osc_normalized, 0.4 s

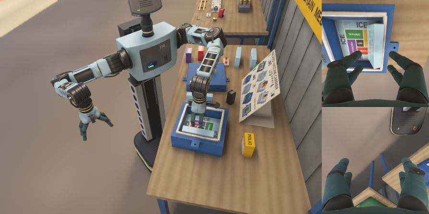R 306 -467 262, 0 0 -100, 0 100 0, 112, tips 19 -66 131, 19 66 131, -19 66 131, -19 -66 131. L 511 -26 205, 0 0 -100, 62 -78 0, 58, tips 19 37 131, 19 -37 131, -19 -37 131, -19 37 131. Base. Camera 1034 -498 991, -63 33 -70, 54 83 -10

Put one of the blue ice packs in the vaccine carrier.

[0.000, 0.000, 0.000, 0.000, 0.000, 0.000, -1.00, 0.000, 0.000, 0.000, 0.000, 0.000, 0.000, 0.000, 0.000, 0.000, 0.000, 0.000, 0.000, 0.022, -0.012, -0.117, 0.000, 0.000, 0.000, 0.00, 0.000, -0.006, 0.000, 0.000, 0.000, 0.000, 0.000, 0.000, 0.000, 0.000, 0.000, 0.000, 0.000, 0.000, 0.000]
